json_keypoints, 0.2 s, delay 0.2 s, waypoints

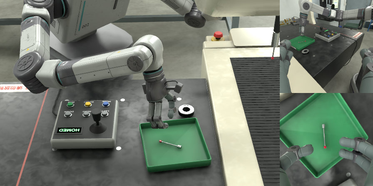R 782 -258 89, 33 0 -94, 32 -94 11, 44, tips 0 -31 130, 12 30 131, -12 30 131. L 563 210 246, -2 -99 -16, -100 3 -7, 126, tips 0 75 145, 12 -74 147, -12 -74 147. Camera 1500 -1018 965, -60 54 -59, 69 72 -4
{"right": {"points": [742.7, -257.7, 202.0, 772.1, -228.0, 85.1, 792.2, -287.8, 92.2], "thumb": [0.0, -31.0, 129.6], "index": [11.5, 29.6, 131.2], "middle": [-11.5, 29.7, 131.0]}, "left": {"points": [565.0, 328.4, 265.0, 489.7, 212.1, 241.6, 635.4, 207.6, 251.2], "thumb": [0.0, 75.2, 145.4], "index": [11.5, -74.1, 146.5], "middle": [-11.5, -74.1, 146.5]}}

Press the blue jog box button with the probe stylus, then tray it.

{"right": {"points": [686.5, -258.3, 234.0, 742.5, -227.4, 127.5, 761.2, -288.3, 139.3], "thumb": [0.0, -31.6, 129.7], "index": [11.5, 30.2, 131.1], "middle": [-11.5, 31.0, 130.9]}, "left": {"points": [564.9, 328.8, 265.1, 489.6, 212.5, 241.6, 635.3, 208.1, 251.1]}}
